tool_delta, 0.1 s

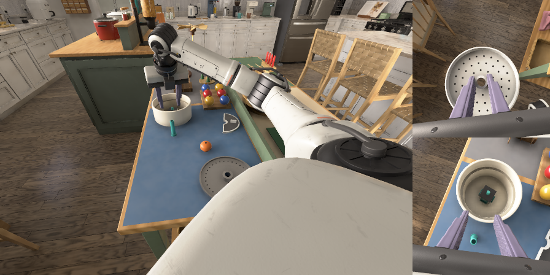R -142 325 598, -12 91 40, 95 -1 31, 54. L -429 250 19, -24 91 33, 81 0 59, 24. Base. Head -54 40. Camera 445, 0 64 77, 100 0 0

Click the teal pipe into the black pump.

R459493499509499480500 L500500500500500500476 B500500500 E500500
